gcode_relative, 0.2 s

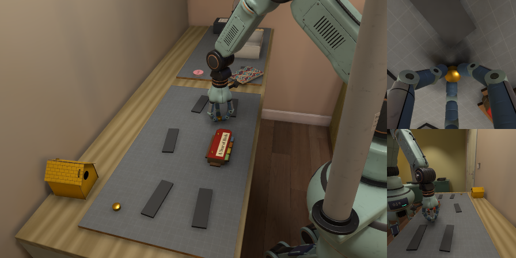R 490 120 32, 0 0 -100, -94 34 0, 18, tips 0 -15 147, 16 9 146, -15 9 146. Base. Camera -254 610 690, 70 -35 -63, -48 -88 -5

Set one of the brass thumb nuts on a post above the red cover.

G91 G1 X0.0 Y0.0 Z13.0 A0.0 B0.0 C0.0 S3.0
M100 (index) 1.0 0.4 1.0
